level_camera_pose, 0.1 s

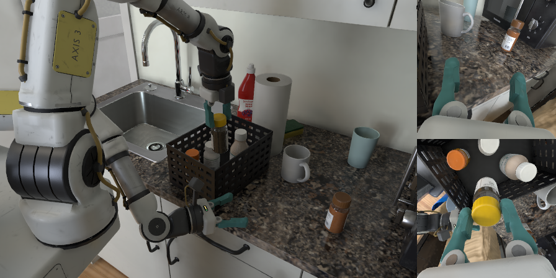R 21 368 675, 5 100 7, 78 -8 62, 38. L 58 538 527, 93 9 34, 35 0 -94, 72. Camera 600, -1 54 84, 100 1 0
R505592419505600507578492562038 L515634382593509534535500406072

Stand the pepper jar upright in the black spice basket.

R505601419501600502568498574028
